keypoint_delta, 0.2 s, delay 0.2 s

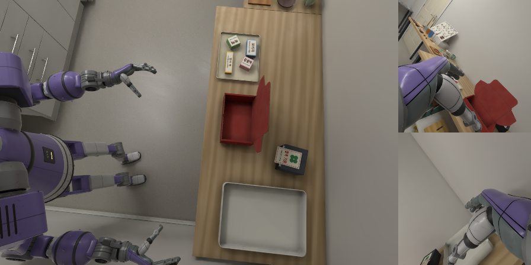R -109 804 -231, 84 18 52, 55 -27 -79, 96, tips 15 -12 123, 21 106 124, 4 106 125, -13 107 122. L -217 808 374, 87 18 -46, -48 9 -87, 96, tips 15 12 123, 21 -106 124, 4 -106 125, -13 -107 122. Base. Camera 1058, 0 98 20, 100 0 0

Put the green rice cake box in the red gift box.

R499548499499502501500504501 L499549500500501499500502500 B500500500
